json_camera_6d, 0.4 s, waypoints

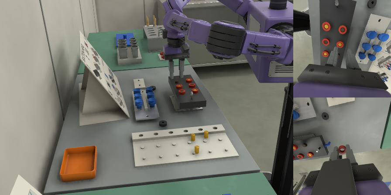R 121 -200 1400, 5 90 44, -10 -43 89, 25. L 119 -92 1219, 6 90 44, -99 9 -6, 28. Base. Camera 595, -5 -89 -44
{"right": {"position": [0.121, -0.200, 1.400], "rotation": [-0.994, 0.085, -0.069, -0.099, -0.435, 0.895], "gripper": 0.025}, "left": {"position": [0.119, -0.092, 1.219], "rotation": [0.098, 0.431, -0.897, -0.994, 0.094, -0.063], "gripper": 0.028}, "base": [0.000, 0.000, 0.000]}

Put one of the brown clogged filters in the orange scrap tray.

{"right": {"position": [0.121, -0.207, 1.414], "rotation": [-0.994, 0.087, -0.068, -0.099, -0.440, 0.893], "gripper": 0.020}, "left": {"position": [0.127, -0.082, 1.273], "rotation": [0.098, 0.439, -0.893, -0.994, 0.093, -0.064], "gripper": 0.028}, "base": [0.000, 0.000, 0.000]}
